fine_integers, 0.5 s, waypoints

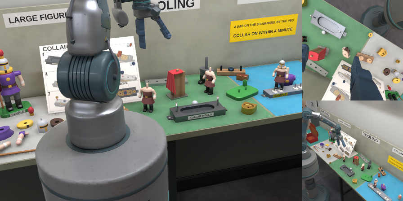R 371 -303 312, 0 0 -100, 0 100 0, 90. Base. Camera -739 190 691, 81 -37 -45, -44 -90 -5
37076,-30323,31191,0,-31402,-18,9000,0,0,0

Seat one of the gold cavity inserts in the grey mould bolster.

37047,-30292,25558,6,-31407,-5,9000,0,0,0
